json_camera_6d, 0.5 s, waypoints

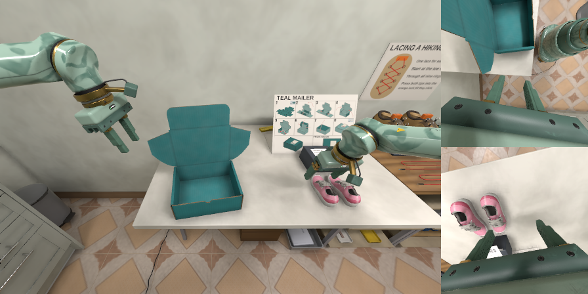R 357 101 560, -2 61 79, -100 2 -4, 88. L -255 -12 440, 19 75 63, -17 66 -73, 40. Base. Head 0 38. Camera 1394, 0 -79 -62
{"right": {"position": [0.357, 0.101, 0.560], "rotation": [0.041, 0.790, -0.611, -0.999, 0.023, -0.037], "gripper": 0.088}, "left": {"position": [-0.255, -0.012, 0.440], "rotation": [0.968, -0.031, -0.250, -0.169, 0.657, -0.735], "gripper": 0.040}, "base": [0.000, 0.000, 0.000], "head": [-0.002, 0.662]}

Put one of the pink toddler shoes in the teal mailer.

{"right": {"position": [0.419, 0.104, 0.559], "rotation": [0.010, 0.805, -0.593, -1.000, 0.008, -0.007], "gripper": 0.088}, "left": {"position": [-0.256, -0.012, 0.439], "rotation": [0.968, -0.029, -0.250, -0.170, 0.657, -0.735], "gripper": 0.040}, "base": [0.000, 0.000, 0.000], "head": [0.011, 0.678]}
